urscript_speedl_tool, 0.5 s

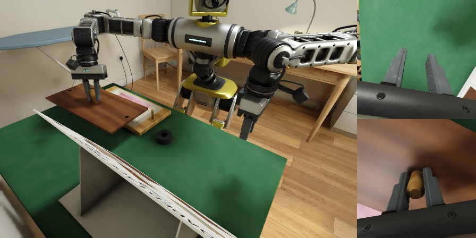R -312 368 630, 1 98 -22, -100 -1 -7, 21. L 196 327 398, 0 100 0, -59 0 -81, 30. Base. Camera 474, 2 59 81, 100 -3 0

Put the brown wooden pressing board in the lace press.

speedl(in_tool([-0.135, -0.147, -0.028, -0.02, 0.00, 0.10]), a=5) # right
rq_move(254) # right
speedl(in_tool([0.000, 0.000, 0.000, 0.00, 0.00, 0.00]), a=5) # left
rq_move(186) # left
set_base([0.000, 0.000, 0.000])
